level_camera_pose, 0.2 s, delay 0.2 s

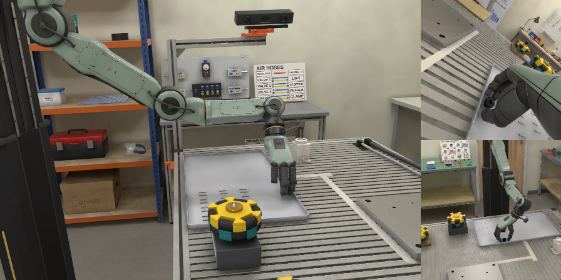R 220 489 1019, 0 100 0, 1 0 -100, 32, tips 19 30 149, 31 81 150, 8 82 150, -13 49 80. Base. Camera 517, -1 30 95, 100 4 0
R555622505500600500501500400032t500500500i500500500m500500500r500500500 B500500500

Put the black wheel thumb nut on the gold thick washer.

R555622505500600500501500400018t500508500i500491500m500491500r500501500
